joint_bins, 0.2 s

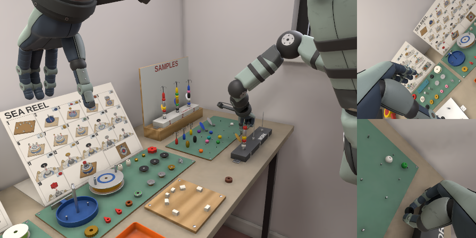R joints 113 13 25 83 69 -12 68, 526 -341 812, 9 -2 -100, -13 -99 0, 4, tips 12 27 105, 13 50 106, 5 36 59, -8 34 53. L joints 162 16 -65 68 -70 -44 6, 436 504 1197, -1 0 -100, -100 0 1, 81, tips 13 10 103, 18 -89 104, 3 -89 105, -11 -90 102. Torso joints 668. Base. Camera 108 697 1294, 56 -75 -36, -81 -59 -3

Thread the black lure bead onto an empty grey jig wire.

151 134 128 156 125 138 117 0 128 128 128 128 127 128 128 128 127 128 128 127 128 128 128 128 128 128 128 255 128 128 128 128 128 128 128 128 128 128 128 128 128 128 128 128
